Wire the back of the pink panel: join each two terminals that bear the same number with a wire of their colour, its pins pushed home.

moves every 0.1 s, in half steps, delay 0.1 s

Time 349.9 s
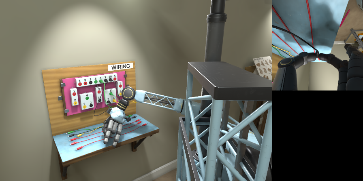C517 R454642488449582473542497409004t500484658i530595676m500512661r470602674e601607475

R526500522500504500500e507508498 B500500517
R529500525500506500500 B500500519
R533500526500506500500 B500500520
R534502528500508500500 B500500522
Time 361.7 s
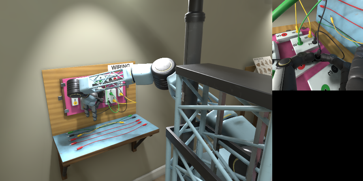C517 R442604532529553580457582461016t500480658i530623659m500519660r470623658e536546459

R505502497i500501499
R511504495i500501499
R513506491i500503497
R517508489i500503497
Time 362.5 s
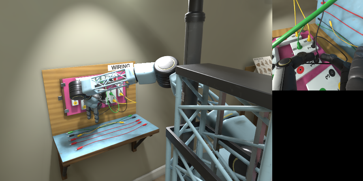C517 R446607529529553580457582461016t500479658i530623659m500519660r470625657e540545459

R507502496
hold
hold
hold
R504500498t500503500i500502498m500497500
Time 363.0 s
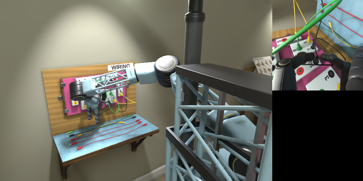C517 R446607528529553580457582461016t500479658i530623659m500519660r470625657e541544460

R503500496t500505500m500495500
hold
Rt500504500m500495500
R502502504t500504500m500495500
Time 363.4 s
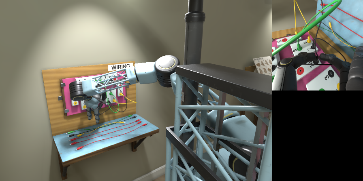C517 R447607527529553580457582461008t500483658i530622660m500515660r470625657e541544460

R501502506m500495500
R498502510t500499500m500499500e484518499
R496502513t500506496i500501499m500490495r500498502
R497504515t500512493i500497502m500482489r500495505
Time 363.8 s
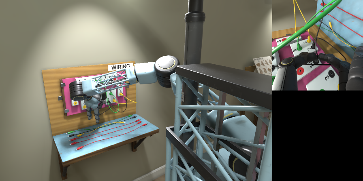C517 R446607528529553580457582461003t500485659i530622660m500512660r470625657e540545460

R497504515t500513492i500494504m500480487r500492507
R496504518i500494505r500491507
R495506516t500513492i500497502m500479487r500492506
R495506516i500499501m500478487r500494505
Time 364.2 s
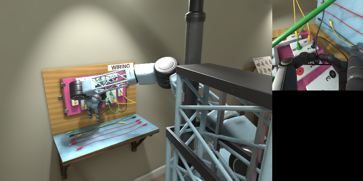C517 R446607530529553580457582461003t500486657i530612667m500512659r470617663e540546460

Rt500514492i500498501m500478486r500493505
Ri500496502m500477486r500493504
hold
Rt500515491i500494504m500476485r500496502
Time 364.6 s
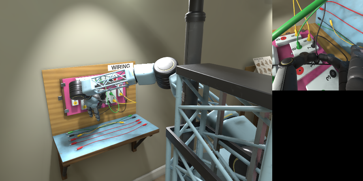C517 R445607530529553580457582462002t500486657i530610669m500512659r470608670e539546460

Ri500492505r500493504
hold
R495506512i500497501r500494503
R489506513i500499500
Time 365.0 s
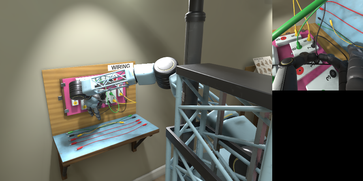C517 R445607530529553580457582462002t500486657i530602674m500512659r470601674e539546460

R489510513i500498500r500497501
R492514515i500496502r500497501
R496516518498498501500i500495502r500497501
R501516520
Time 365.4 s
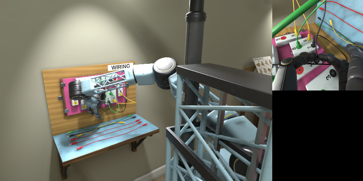C517 R445607531529553580457582462002t500485657i530599674m500511659r470596676e538546460

R502510521
R505504522
R505500522
R501494520
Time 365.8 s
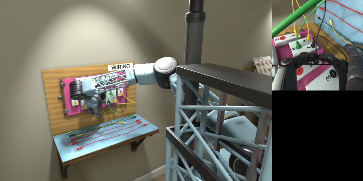C517 R445607531528553580457581461002t500486657i530595676m500511658r470595676e539546460

R497494515
R491496514e472518494
R494500510
R498506510
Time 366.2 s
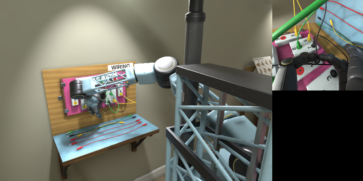C517 R445606531529554579457581461002t500487657i530595676m500513658r470595676e539546460

R500508509
hold
hold
R492506511
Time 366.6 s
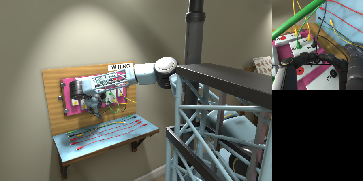C517 R445607531529553580457581461002t500487657i530595676m500512659r470595676e540546460

R487508514
R487512514
R490516516
R495516521
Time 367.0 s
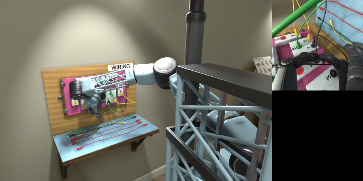C517 R445607531529553580457581461002t500486657i530595676m500512658r470595676e539546460

R498514521
R500508522
R504504525
R503498523
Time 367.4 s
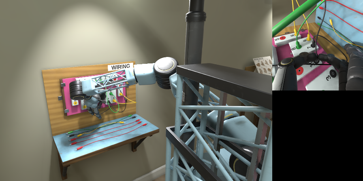C517 R445607531528553580457581461002t500485656i530595676m500511658r470595676e539546460

R499494521
R493494517
R489498514
R493502513e476520497
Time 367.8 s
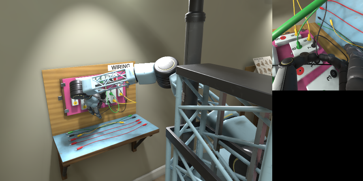C517 R445606531528554579457581461002t500487656i530595676m500513658r470595676e539545460

R497506511
R499508512
hold
hold
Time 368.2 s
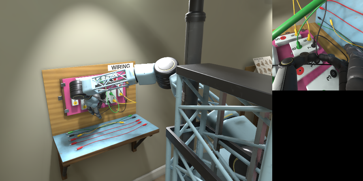C517 R445607531528553580457581461002t500487657i530595676m500512658r470595676e540546460

Rt500512493i500502499m500478488r500503499
Rt500505497i500514493m500488495r500514493
Rt500496500i500517491m500501500r500521487
Rt500494501i500521487m500506502r500523484
Rt500494502i500516489m500507503r500517487
